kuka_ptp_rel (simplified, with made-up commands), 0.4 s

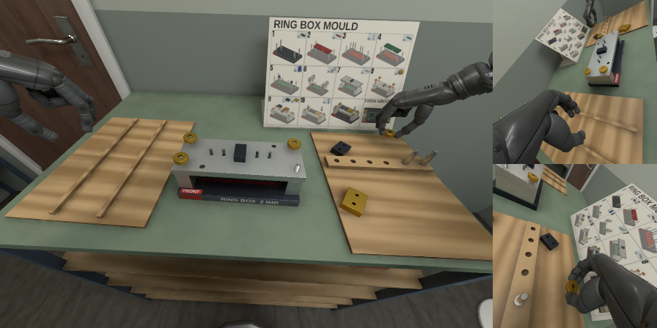R joints 124 63 -95 62 121 -80 -53, 596 -442 55, 0 0 -100, 61 79 0, 21, tips 15 28 124, 24 63 125, 6 64 125, -10 41 57, -21 40 52. L joints 127 66 -77 97 114 -84 -15, 505 279 151, 1 -1 -100, -60 80 -1, 34, tips 15 -23 124, 24 -71 125, 6 -71 125, -10 -40 66, -22 -39 60. Torso joints 113. Base. Head -4 30. Camera 226 -8 338, 69 -7 -72, -8 -100 2

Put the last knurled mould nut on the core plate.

R: PTP_REL {A1 4.65, A2 4.03, A3 -0.59, A4 21.75, A5 -3.31, A6 5.15, A7 17.09}
R: GRIP(5.8)
L: PTP_REL {A1 -0.50, A2 0.05, A3 -0.21, A4 0.07, A5 -0.12, A6 0.37, A7 -0.17}
L: GRIP(33.7)
SET_torso({t1 2.1})
